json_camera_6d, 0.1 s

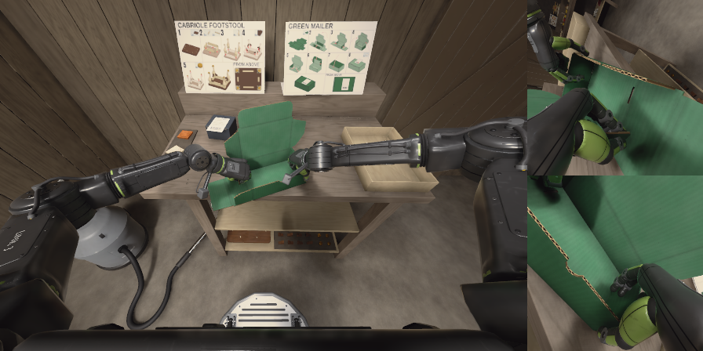R 142 -12 680, 27 49 83, -48 -68 56, 55, tips 15 12 124, 24 82 125, 6 82 125, -10 40 66, -21 39 60. L -84 18 689, 2 27 96, -100 -2 2, 0, tips 14 -32 124, 22 -43 123, 5 -44 122, -11 -44 56, -22 -42 51. Base. Head 0 49. Camera 1409, 0 -66 -75
{"right": {"position": [0.142, -0.012, 0.680], "rotation": [-0.834, 0.550, -0.049, -0.479, -0.676, 0.560], "gripper": 0.055, "thumb": [0.015, 0.012, 0.124], "index": [0.024, 0.082, 0.125], "middle": [0.006, 0.082, 0.125], "ring": [-0.010, 0.040, 0.066], "little": [-0.021, 0.039, 0.060]}, "left": {"position": [-0.084, 0.018, 0.689], "rotation": [-0.029, 0.962, -0.272, -0.999, -0.023, 0.024], "gripper": 0.000, "thumb": [0.014, -0.032, 0.124], "index": [0.022, -0.043, 0.123], "middle": [0.005, -0.044, 0.122], "ring": [-0.011, -0.044, 0.056], "little": [-0.022, -0.042, 0.051]}, "base": [0.000, 0.000, 0.000], "head": [-0.002, 0.851]}

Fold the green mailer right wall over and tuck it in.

{"right": {"position": [0.144, -0.012, 0.683], "rotation": [-0.835, 0.548, -0.048, -0.476, -0.676, 0.562], "gripper": 0.053, "thumb": [0.015, 0.014, 0.124], "index": [0.024, 0.082, 0.125], "middle": [0.006, 0.082, 0.125], "ring": [-0.010, 0.040, 0.067], "little": [-0.021, 0.039, 0.059]}, "left": {"position": [-0.087, 0.027, 0.698], "rotation": [-0.033, 0.958, -0.284, -0.999, -0.028, 0.022], "gripper": 0.000, "thumb": [0.021, -0.075, 0.101], "index": [0.016, -0.027, 0.114], "middle": [0.005, -0.033, 0.113], "ring": [-0.011, -0.043, 0.056], "little": [-0.022, -0.042, 0.051]}, "base": [0.000, 0.000, 0.000], "head": [0.000, 0.848]}
